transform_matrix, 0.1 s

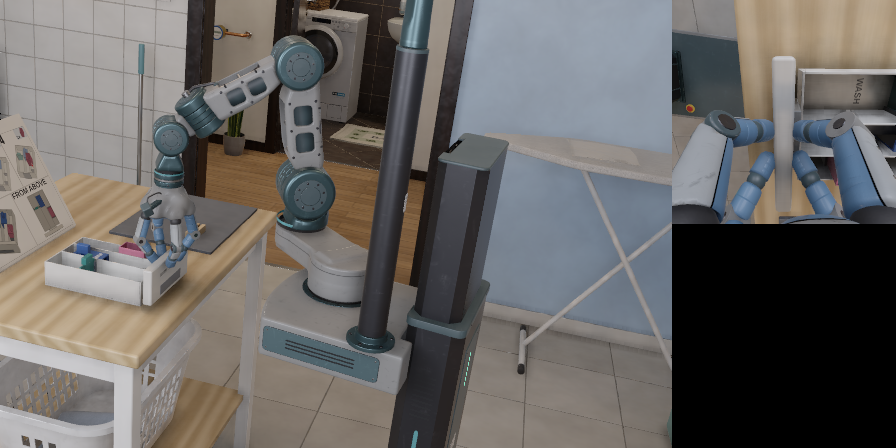R 428 71 91, 0 1 -100, 79 -61 -1, 30, tips 0 -25 157, 24 0 157, 0 24 157, -25 0 157. Base. Camera -381 1388 797, 30 -88 -36, -93 -36 11
matrix: 0.610 0.792 -0.004 0.428 0.792 -0.610 0.006 0.071 0.002 -0.007 -1.000 0.091; gripper: 0.030; thumb: 0.000 -0.025 0.157; index: 0.024 0.000 0.157; middle: 0.000 0.024 0.157; ring: -0.025 0.000 0.157
base: 0.000 0.000 0.000

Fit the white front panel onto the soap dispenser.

matrix: 0.610 0.792 -0.003 0.428 0.792 -0.610 0.007 0.071 0.004 -0.006 -1.000 0.086; gripper: 0.015; thumb: 0.000 -0.019 0.155; index: 0.016 -0.002 0.154; middle: 0.000 0.016 0.154; ring: -0.018 -0.002 0.154
